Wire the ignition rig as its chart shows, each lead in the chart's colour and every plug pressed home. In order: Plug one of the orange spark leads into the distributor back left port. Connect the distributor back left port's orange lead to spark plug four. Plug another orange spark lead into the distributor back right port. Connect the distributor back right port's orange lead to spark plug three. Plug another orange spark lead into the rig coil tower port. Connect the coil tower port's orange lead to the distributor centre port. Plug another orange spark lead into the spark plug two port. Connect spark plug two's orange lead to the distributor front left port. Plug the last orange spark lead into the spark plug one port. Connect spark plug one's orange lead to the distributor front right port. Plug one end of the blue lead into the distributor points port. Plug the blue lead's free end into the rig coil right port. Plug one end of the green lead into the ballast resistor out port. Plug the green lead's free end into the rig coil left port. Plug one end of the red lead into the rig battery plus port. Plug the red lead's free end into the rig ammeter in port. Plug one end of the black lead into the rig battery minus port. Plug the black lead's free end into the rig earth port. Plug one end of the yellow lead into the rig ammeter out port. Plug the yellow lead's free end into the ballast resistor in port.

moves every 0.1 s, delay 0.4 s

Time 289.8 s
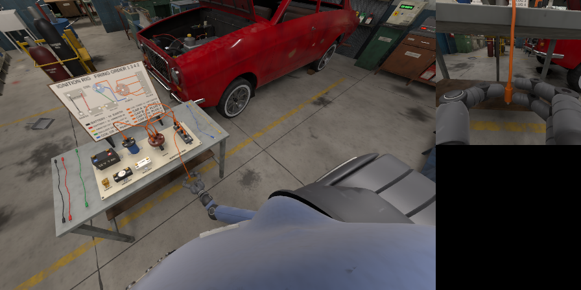C552 R442757380440516578579501561014t500481659i515518660m485518660e581686280

Ri500495500m500500499
Rt500501499i500501500m500498499
Rt500508496i500497498m500494497
Rt500514493i500493495m500489495
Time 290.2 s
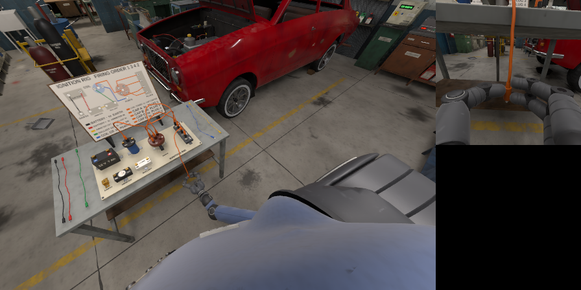C552 R442757380440516578579501561007t500484659i515512660m485514661e581686280

Rt500504501i500497501m500496501
Rt500501503m500499502
Rt500500501i500499500m500500501
Rt500508495i500492496m500493496
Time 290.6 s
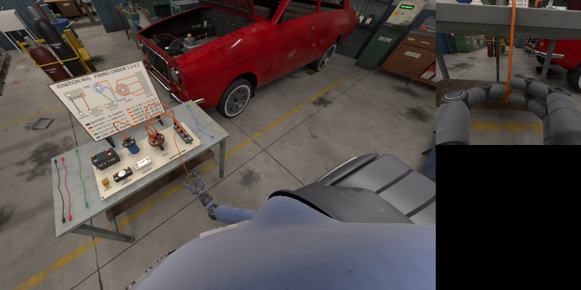C552 R442757380440516578579501561003t500485658i515509659m485512660e581686280

Rt500514490i500488492m500488492
Rt500512493i500490494m500489494
Rt500506497i500495497m500494497
Rt500502500i500498500m500498500
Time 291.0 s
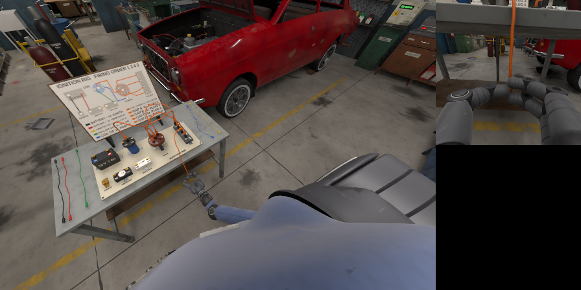C552 R442757380440516578579501561000t500491658i515506660m485507660e581686280

Rt500499501i500501501m500501501
Rt500502499i500498499m500498499
Rt500507496i500494497m500494497
Rt500509495i500492496m500492496
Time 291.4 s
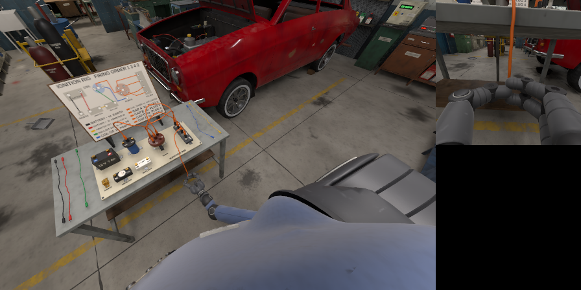C552 R442757380440516578579501561000t500495656i515504658m485504658e581686280

Rt500506497i500494497m500494497
Rt500503499i500498499m500497499
Rt500502499i500499499m500499499
Rt500501499i500499499m500499499
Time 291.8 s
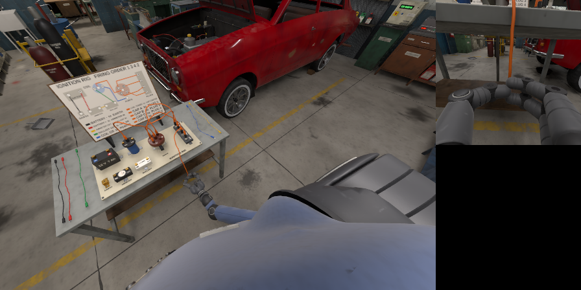C552 R442757380440516578579501561000t500494657i515504659m485505659e581686280

Rt500500499i500500499m500500499
hold
Rt500499500
Rt500497501i500503500m500503500
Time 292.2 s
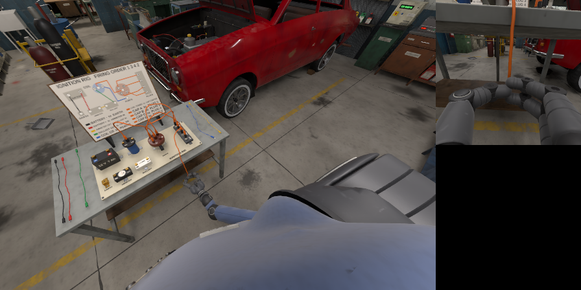C552 R442757380440516578579501561000t500494657i515505659m485505659e581686280

Rt500491502i500509501m500509501
Rt500486502i500514501m500514501
Rt500487501i500513501m500513501
hold
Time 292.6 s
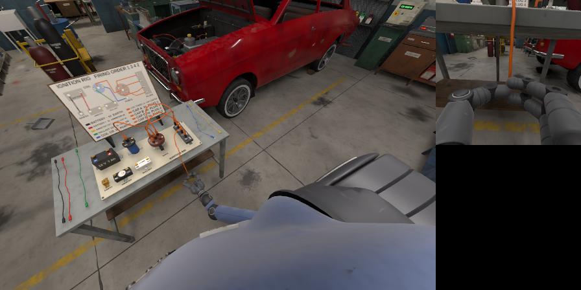C552 R442757380440516578579501561000t500493657i515505659m485505659e581686280

Rt500498500i500503500m500503500
hold
hold
hold
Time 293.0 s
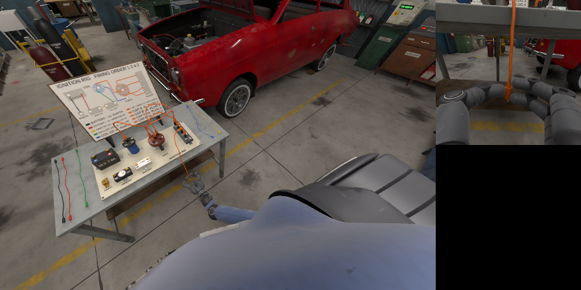C552 R442757380440516578579501561014t500481659i515517660m485517660e581686280

hold
R499500500
R498501502
R498501502
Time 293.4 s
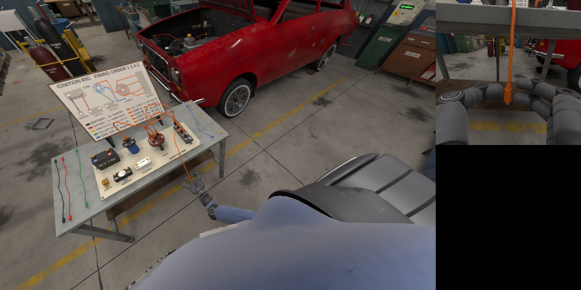C552 R442757380440516578579501561019t500479659i515520660m485520660e581686280

hold
hold
hold
Rt500502500i500499500m500499500
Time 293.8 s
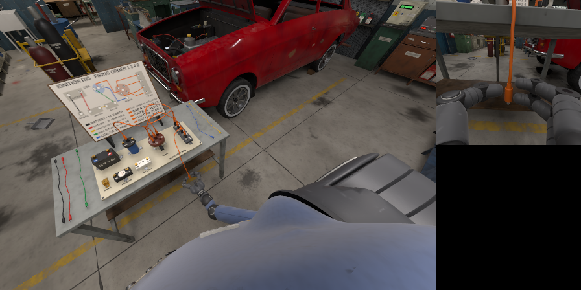C552 R442758381440516578579501561019t500479659i515520660m485520660e580686280

Rt500506500i500495500m500495500
hold
Rt500504500i500495500m500495500
Rt500498500i500495500m500501500
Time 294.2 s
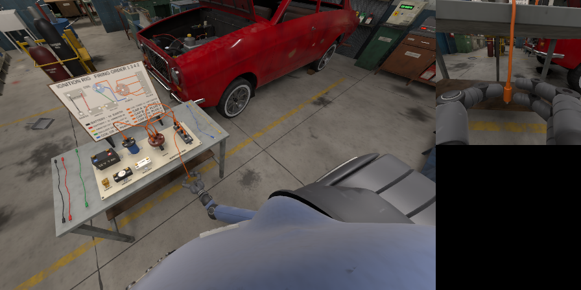C552 R442758381440516578579501561019t500479659i515520660m485520660e580686280

Ri500495500m500501500
Ri500495500
Ri500495500
Ri500495500
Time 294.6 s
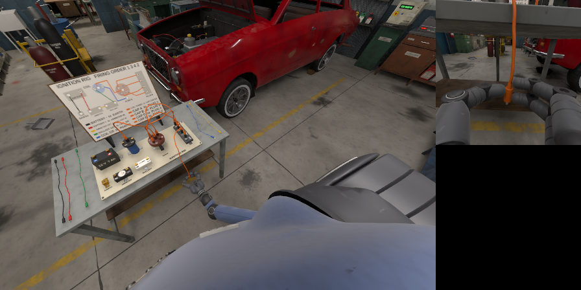C552 R442758381440516578579501561010t500484659i515516660m485517660e580686280

Ri500494500
Rt500505498i500497498m500496498
Rt500512494i500493494m500491495
Rt500517490i500488491m500486493
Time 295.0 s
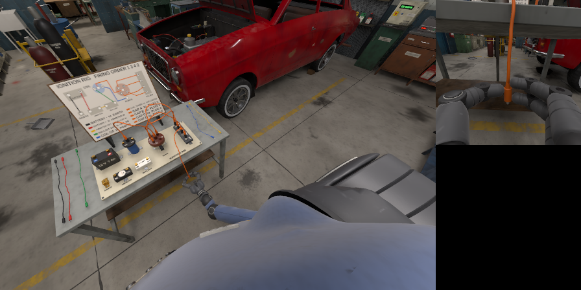C552 R442758381440516578579501561011t500481659i515511661m485518660e580686280

Rt500517490
Ri500487492m500487494
hold
Ri500486492
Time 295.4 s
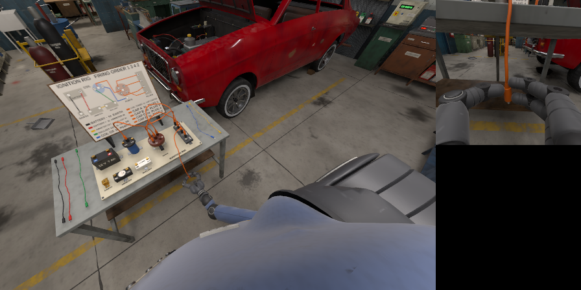C552 R442758381440516578579501561008t500482658i515509660m485516659e580686280

Rm500487493
hold
hold
hold
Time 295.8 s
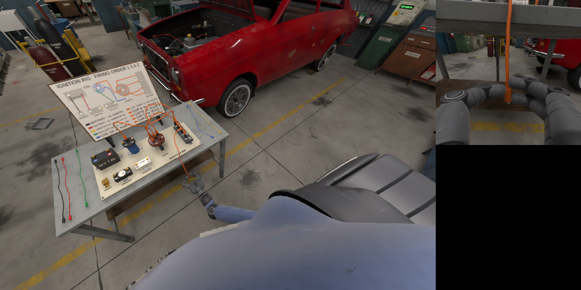C552 R442758381440516578579501561006t500484658i515509660m485515659e580686280

hold
R501487497
R502473496499500501500
R503456495498499504500e527493502
R503445495498499507500e531491504
R502439498497498509500e531489507
R499437500496496511500e530488510
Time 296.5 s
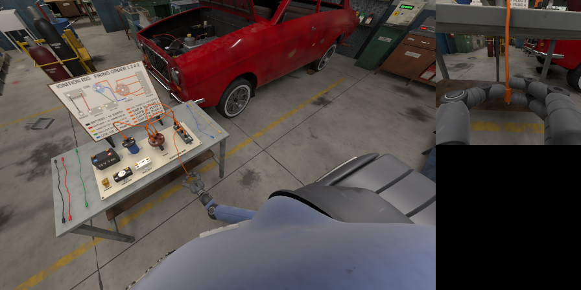C552 R442755381440516578579501561006t500484658i515509660m485515659e581686280

R495439506496493512500e528487518
R491440512497491511500e525486528
R485447520500488509500e518485539
R479453528503487508500e508485546
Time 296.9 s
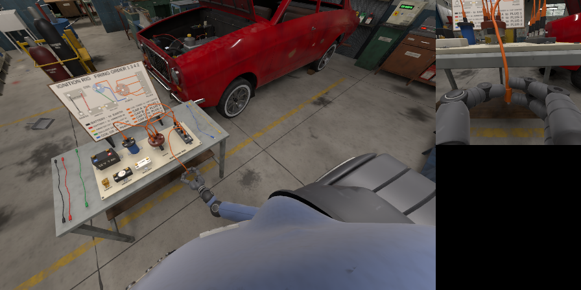C552 R443733379437514576577512562006t500484658i515509660m485515659e592682281

R470464535506488506500e492490548
R462472539508490505500e477495546
R457477541509492503500e466499542
R455476540509495501500e461499539
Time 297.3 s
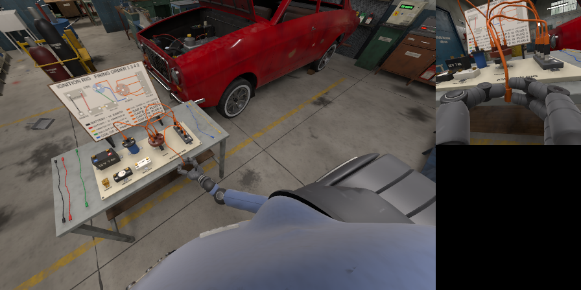C552 R438709385425507566566524571006t500484658i515509660m485515659e602677291

R455470537508498498500e460497536
R458464534507501496500e464495533
R462458531506503494500e467494531
R466457526505503493500e471493528
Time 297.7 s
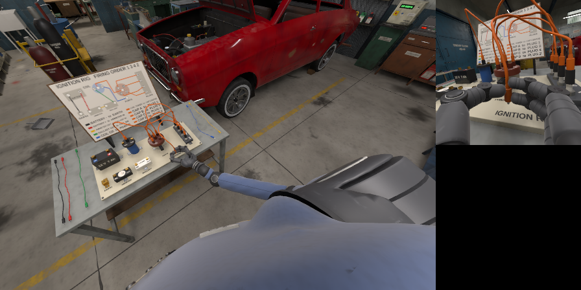C552 R422698400418495557555519581006t500484658i515509660m485515659e594675308

R472460521503504493500e475493523
R479471515502504494500e480495517
R485483509501503495500
R489491506501502496500
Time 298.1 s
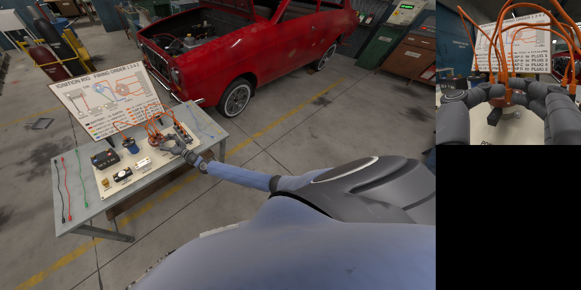C552 R406683414418494557557508582005t500484658i515509660m485515659e578674322

hold
R498498500
hold
hold
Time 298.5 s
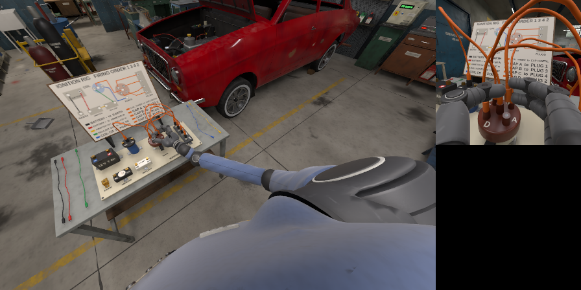C552 R398673421421499561561501579005t500484658i515509660m485515659e570671329

hold
R498508499499500502500
R496517499499500504500
R497519499
R499513499
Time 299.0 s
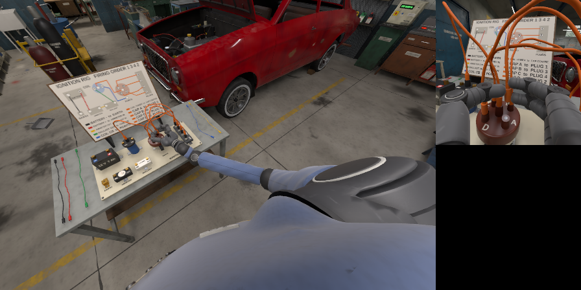C552 R397673422421500561561500579005t500484658i515509660m485515659e568671330

R500507499
hold
hold
hold
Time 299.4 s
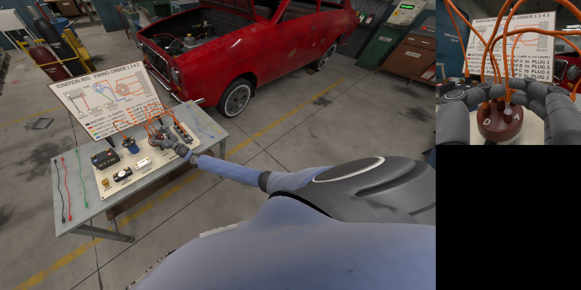C552 R397679422421497561561503579005t500484658i515509660m485515659e566673327

hold
R501502498
R503505498500500501500e502499500
R501506499e500499501
R498503501
R496502501
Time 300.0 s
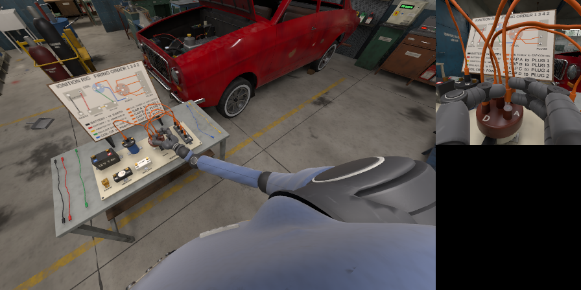C552 R397681422421498561561503579005t500484658i515509660m485515659e565673327

R497501501
R498501500
R499501499
R500503499
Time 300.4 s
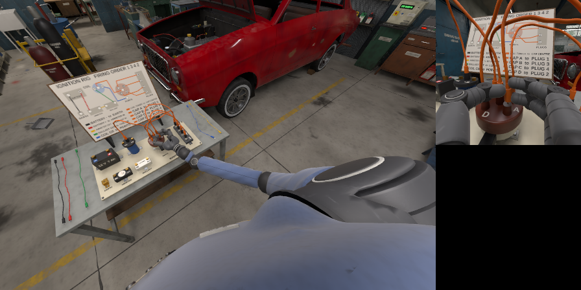C552 R397683422421497561561504579005t500484658i515509660m485515659e565674327

R500505499
R501506499
R501507499
R500508499
